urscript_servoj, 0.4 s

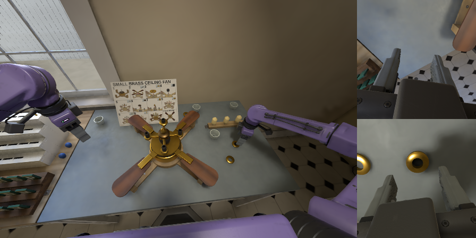R joints 118 69 42 101 -61 -80 -12, 478 -399 75, 0 0 -100, 87 -49 0, 67. L joints 135 75 66 117 -25 -129 43, 411 328 310, 0 0 -100, -70 -71 0, 49. Torso joints 758. Base. Camera 128 -7 672, 66 -6 -75, -9 -100 0
servoj([2.0629, 1.2016, 0.7270, 1.7541, -1.0644, -1.3880, -0.2128]) # right
rq_move(74) # right
servoj([2.3632, 1.3170, 1.1483, 2.0391, -0.4365, -2.2541, 0.7538]) # left
rq_move(123) # left
set_torso([0.758])
set_base([0.000, 0.000, 0.0000])

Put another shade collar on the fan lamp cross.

servoj([2.0058, 1.1788, 0.7117, 1.7305, -1.1063, -1.2980, -0.2444]) # right
